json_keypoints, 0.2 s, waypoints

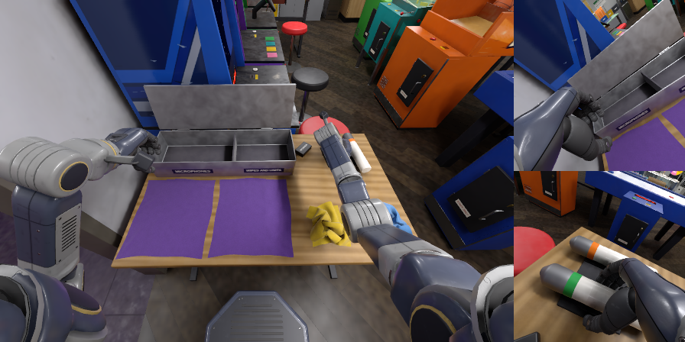R 701 -331 29, 34 5 -94, 14 -99 0, 57, tips 16 10 125, 21 83 126, 4 82 126, -12 84 122, -27 83 111. L 437 265 283, 26 0 -97, -97 -1 -26, 35, tips 15 -22 124, 21 -72 125, 3 -72 125, -12 -72 122, -28 -74 109. Base. Head 0 52. Camera 109 1 659, 61 0 -79, 0 -100 0
{"right": {"points": [660.3, -337.1, 141.5, 695.7, -292.9, 28.8, 706.6, -369.6, 28.8], "thumb": [15.5, 10.1, 124.8], "index": [21.0, 83.0, 125.5], "middle": [4.0, 82.1, 125.8], "ring": [-12.5, 84.1, 122.0], "little": [-26.8, 82.9, 110.9]}, "left": {"points": [406.6, 265.2, 398.9, 411.0, 264.9, 275.9, 463.8, 265.3, 290.0], "thumb": [15.2, -22.2, 124.0], "index": [21.1, -71.7, 124.9], "middle": [3.5, -72.0, 125.0], "ring": [-12.2, -72.5, 121.9], "little": [-27.7, -73.9, 109.0]}, "base": [0.0, 0.0, 0.000], "head": [0.001, 0.908]}

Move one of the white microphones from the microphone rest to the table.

{"right": {"points": [660.4, -337.1, 141.6, 696.2, -296.6, 28.9, 706.1, -365.8, 28.9], "thumb": [14.5, 13.1, 124.8], "index": [21.1, 78.9, 125.6], "middle": [4.0, 76.1, 125.8], "ring": [-12.5, 79.9, 122.0], "little": [-27.9, 86.1, 109.5]}, "left": {"points": [406.5, 265.3, 398.9, 410.7, 264.9, 275.9, 464.0, 265.3, 290.0], "thumb": [15.3, -22.2, 124.1], "index": [20.6, -71.8, 125.0], "middle": [3.5, -72.4, 124.8], "ring": [-12.1, -72.4, 122.0], "little": [-27.8, -74.0, 109.0]}, "base": [0.1, 0.0, 0.000]}
